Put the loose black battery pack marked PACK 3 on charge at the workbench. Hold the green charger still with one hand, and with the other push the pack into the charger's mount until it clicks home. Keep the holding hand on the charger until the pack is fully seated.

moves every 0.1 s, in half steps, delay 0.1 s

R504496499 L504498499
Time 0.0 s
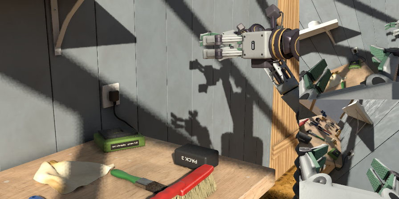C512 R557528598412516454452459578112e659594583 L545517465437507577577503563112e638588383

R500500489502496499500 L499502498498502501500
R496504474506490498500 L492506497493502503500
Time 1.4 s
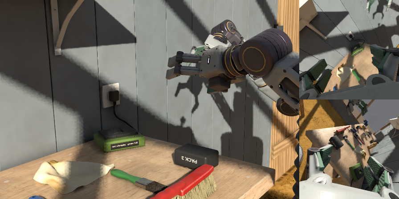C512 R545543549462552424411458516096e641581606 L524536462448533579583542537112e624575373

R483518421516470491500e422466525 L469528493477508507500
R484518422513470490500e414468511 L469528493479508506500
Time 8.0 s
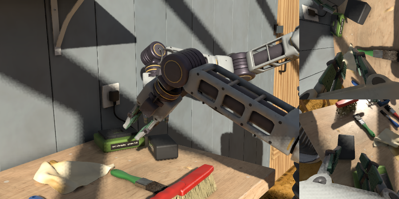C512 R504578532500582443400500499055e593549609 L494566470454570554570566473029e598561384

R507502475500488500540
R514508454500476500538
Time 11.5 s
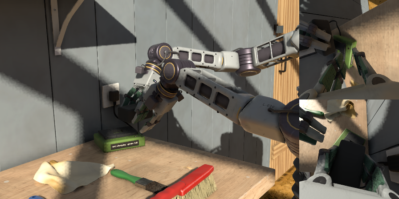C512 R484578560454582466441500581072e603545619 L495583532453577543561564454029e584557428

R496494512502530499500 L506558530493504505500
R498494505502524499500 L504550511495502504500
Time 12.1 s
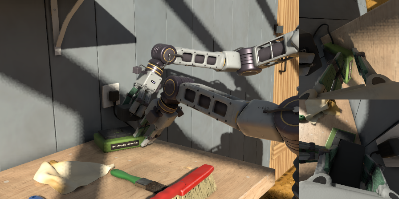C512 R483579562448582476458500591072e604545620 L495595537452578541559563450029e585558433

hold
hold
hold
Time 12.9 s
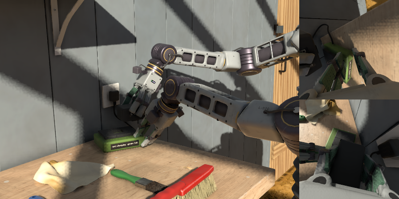C512 R483578562448582476458500591072e603545620 L496595536452578541559563450029e585558432

L501498497
L500504496
L500510496
L500514496
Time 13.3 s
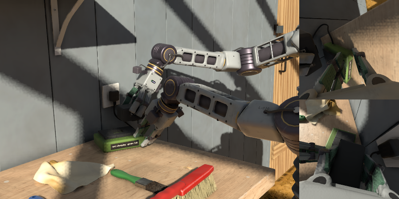C512 R483578562448582476458500591072e603545619 L495596536452577541559563450029e585558432

L500514496
L500516496
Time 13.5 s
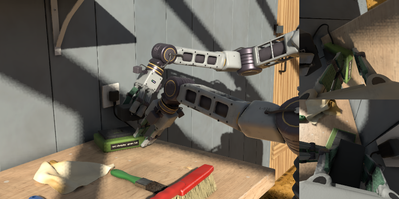C512 R483578562448582476458500591072e603545619 L495596536451577542558564450030e585559432

hold
hold
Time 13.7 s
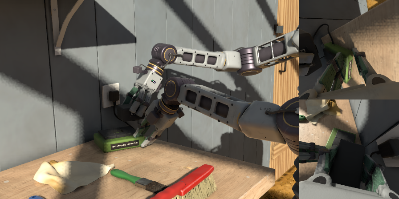C512 R483578562448582476458500591072e603545619 L496596536451576542558564450030e585559432

R479494474
R453496448
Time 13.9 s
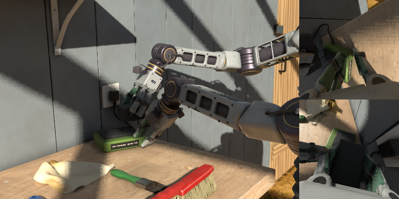C512 R483578562448582476458500591072e603545619 L496596536451576542558565450030e585559432

R442500435500498500500
R445504438500498500500 L500516494
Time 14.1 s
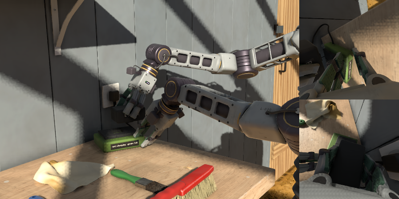C512 R475579553448582476457500590072e594548611 L495596536451576542558565450030e585559432

R463506457
R484512476 L500514496
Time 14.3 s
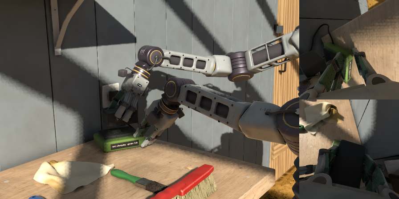C512 R471580549449582475457500590072e591548607 L495596536451576542558565450030e585559432

R495512493
R501514497
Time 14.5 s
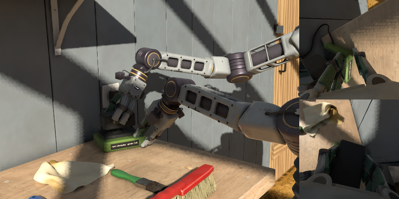C512 R469582547448582475457500590072e589549604 L495596536451576542558565450030e585559432

R501512497
R501510497
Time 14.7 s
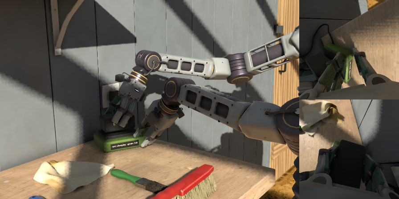C512 R469584547448582475457500590072e589550604 L495596536451576542558565450030e585559432

R504504499
R504498499
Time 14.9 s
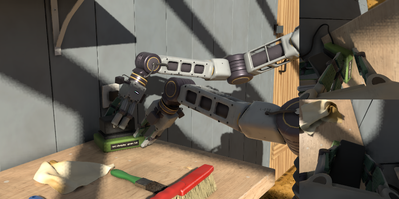C512 R469585547448582475457500590072e589550604 L495596536451576542558565450030e585559432

hold
hold
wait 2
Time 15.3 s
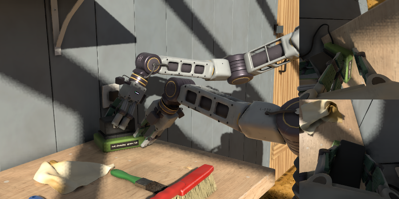C512 R469585547448582475457500590072e590550604 L495596536451576542558565450030e585559432

R500496500
hold
R503496501
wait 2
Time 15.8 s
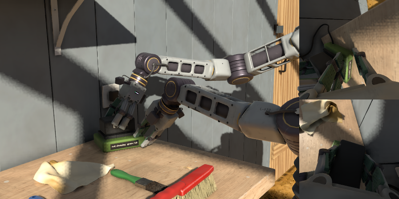C512 R469585547448582475457500590072e590550604 L495596536451576542558565450030e585559432

hold
R502500499
R502506499
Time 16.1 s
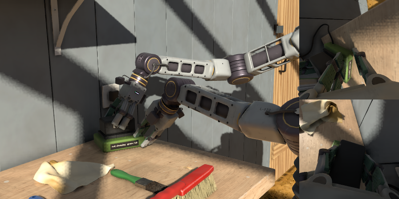C512 R469585547448582475457500590072e590551604 L495596536451576542558565450030e585559432

R502512499
R501518502
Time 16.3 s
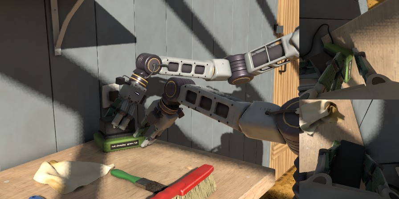C512 R469585547447581475457500590072e590551604 L495596536451576542558565450030e585559432

R501524502
R501528502 L500516496
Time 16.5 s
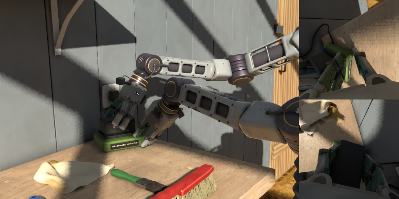C512 R469586547447581475457500590072e590551604 L495596536451576542558565450030e585559432

R501528502
R501530502
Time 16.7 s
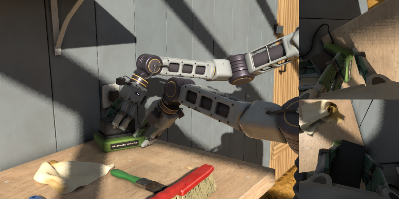C512 R469586547447581475457500590072e590551604 L495596536451576542558565450030e585559433

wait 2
R501528502
R501522502
R501516502
R501510502
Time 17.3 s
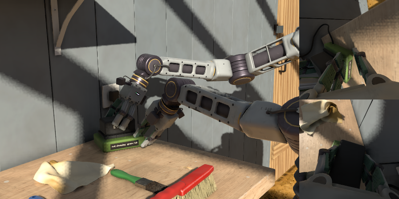C512 R469586547447581475457500590072e590551604 L495596536451576542558565450030e585559432

R500504500
R500498500
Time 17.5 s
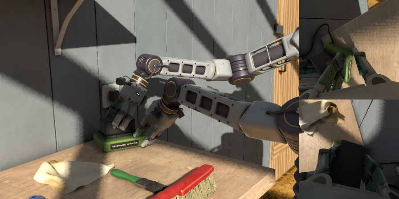C512 R469586547447581475457500590072e590551604 L495596536451576542558565450030e585559432

R500496500
hold
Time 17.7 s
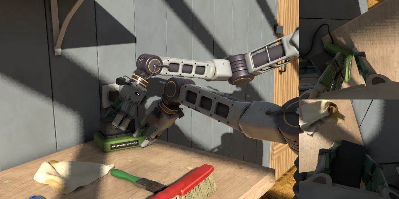C512 R469586547447581475457500590072e590551604 L495596536451576542558565450030e585559432

hold
R502496499500500500500
hold
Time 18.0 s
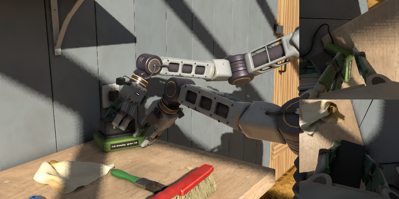C512 R469586547447581475457500590072e590551605 L495596536451576542558565450030e585559432

hold
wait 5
R502498499500500500514
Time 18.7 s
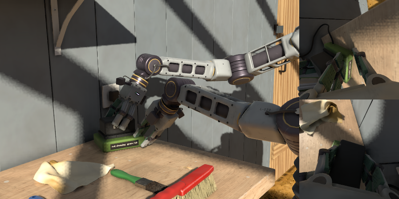C512 R469586547447581475457500590072e590551605 L495596536451576542558565450030e585559432

hold
hold
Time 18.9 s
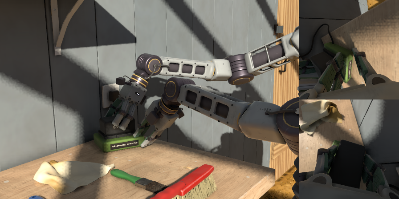C512 R469586547447581475457500590086e590551605 L495596536451576542558565450030e585559432

hold
R501494497 L502514495
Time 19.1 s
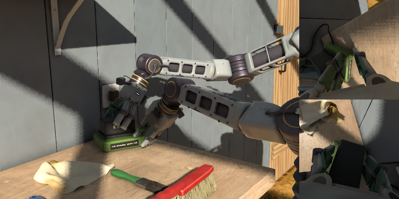C512 R469586547447581475457500590086e590551605 L495596536451576542558565450030e585559432

R504482500501500497500 L505500491
R510464504 L512484487
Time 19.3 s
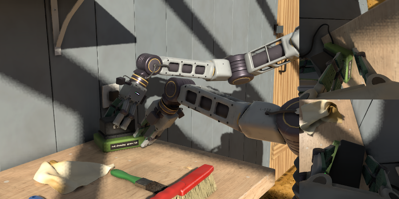C512 R469584547448581475457500590086e590550605 L496596536451577542558564450029e585559432

R517444506 L520458481
R528428506502500499526 L531434475500500500540
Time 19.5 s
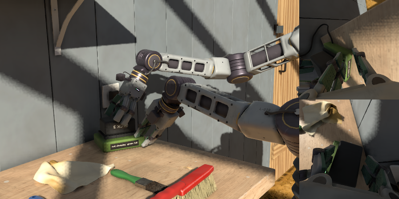C512 R471579548448582475457500590086e590548607 L497592534452577541559563450029e585558429

R542422509 L543430468500500500540
R554426511 L551436460499500498540
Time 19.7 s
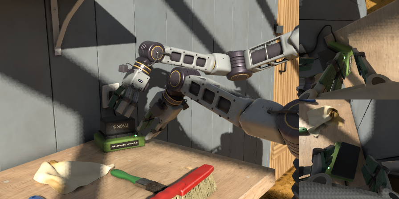C512 R475571549448582476457499590096e592546610 L502585531452577541559564450039e584558423

R565438511 L556442458499500498531e504506457
R567446512 L555448459
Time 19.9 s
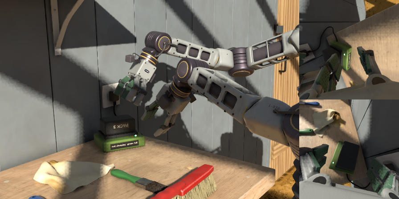C512 R480565550448582476457499590112e593544612 L506580527452577541559563450066e585558421

R558460509 L545458467
R541472505 L533470476
